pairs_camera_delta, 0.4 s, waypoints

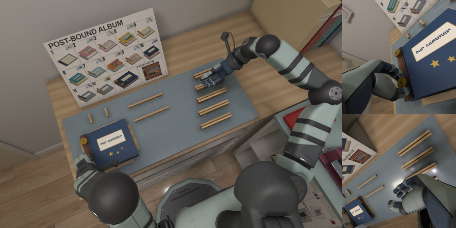R 121 -131 874, -88 47 11, 18 11 98, 17, tips 13 24 104, 17 54 105, 3 54 105, -11 55 102. L -299 191 883, 0 37 93, 71 65 -26, 21, tips 13 -22 105, 20 -56 106, 5 -56 106, -9 -34 55. Base. Camera 952, 1 -37 -93

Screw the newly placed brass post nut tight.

R: position x=-1 y=+1 z=-1 rotation rx=+0.0 ry=+0.1 rz=+0.0 thumb thumb_x=+0 thumb_y=+0 thumb_z=+0 index index_x=+1 index_y=+1 index_z=+0 middle middle_x=+0 middle_y=+0 middle_z=+0 ring ring_x=+0 ring_y=+0 ring_z=+0 | L: position x=-2 y=-1 z=+0 rotation rx=-0.2 ry=+17.4 rz=+43.2 grip=-18 thumb thumb_x=+2 thumb_y=-20 thumb_z=-7 index index_x=-2 index_y=+13 index_z=-4 middle middle_x=+0 middle_y=+9 middle_z=-4 ring ring_x=+0 ring_y=+0 ring_z=-3 | base forward=+0 left=+0 turn_left=+0.0
